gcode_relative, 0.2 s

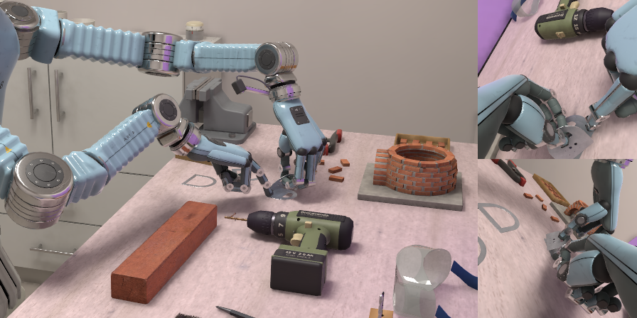R 585 139 793, 1 1 -100, 83 56 1, 0, tips 34 119 85, 32 167 127, 6 63 69, -10 58 62, -21 57 57. L 677 217 814, -31 26 -91, -71 57 40, 0, tips 16 -76 126, 24 -88 124, 6 -88 124, -10 -63 72, -21 -61 63. Camera 933 -1275 1373, -22 92 -32, 97 24 2

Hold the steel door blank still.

T2 G91 G1 X0.1 Y0.4 Z2.9 A-0.6 B-0.7 C0.0 S2.2
T2 M100 (thumb) -0.1 1.4 0.1
T2 M100 (index) 0.2 -2.1 0.0
T2 M100 (middle) 0.1 -2.1 0.0
T2 M100 (little) 0.4 1.4 -0.1
